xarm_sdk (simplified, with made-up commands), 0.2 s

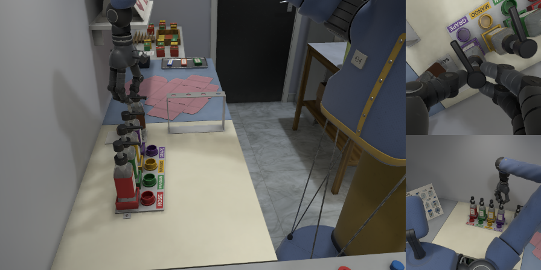R 839 -284 247, 2 3 -100, 69 73 4, 14, tips 0 -18 175, 15 19 178, -15 19 177. Base. Camera 848 684 710, -22 -80 -55, -96 26 0
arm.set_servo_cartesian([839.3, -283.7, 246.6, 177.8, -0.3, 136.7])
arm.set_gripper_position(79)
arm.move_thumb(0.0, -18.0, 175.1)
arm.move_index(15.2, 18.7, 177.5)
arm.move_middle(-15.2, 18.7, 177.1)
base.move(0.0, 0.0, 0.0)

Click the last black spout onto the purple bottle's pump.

arm.set_servo_cartesian([839.7, -283.5, 239.0, 177.7, -0.3, 136.6])
arm.set_gripper_position(0)
arm.move_thumb(0.0, 7.1, 162.9)
arm.move_index(15.2, -4.3, 167.6)
arm.move_middle(-15.2, -3.2, 167.2)
